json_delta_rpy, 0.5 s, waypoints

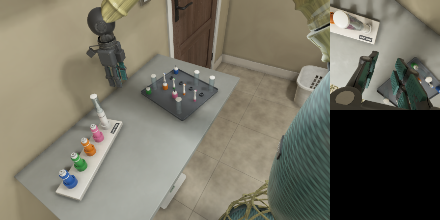R 799 -117 221, 0 0 -100, 19 -98 0, 39. Base. Camera 291 367 724, 37 -59 -72, -88 -46 -7

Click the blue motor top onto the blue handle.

{"arm": {"position": {"x": -31.9, "y": -188.1, "z": -48.2}, "rotation": {"roll": -0.2, "pitch": 0.1, "yaw": 0.0}}}
